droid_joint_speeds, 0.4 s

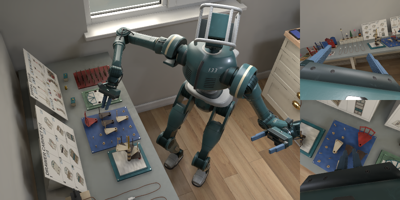R joints 69 85 -76 118 -113 57 35, 470 -380 129, 54 4 -84, 8 -100 0, 15. L joints -17 29 69 123 112 -79 115, 319 435 287, 86 -51 -7, -49 -77 -41, 110. Torso joints 371. Base. Camera 1294 454 1411, -58 -38 -73, -58 82 4

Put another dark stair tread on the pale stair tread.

[-0.10, 0.00, -0.06, -0.06, -0.07, -0.15, -0.01, 0.86, 0.00, 0.00, 0.00, 0.00, 0.00, 0.00, 0.00, 0.00, 0.000, 0.000, 0.000, 0.000]
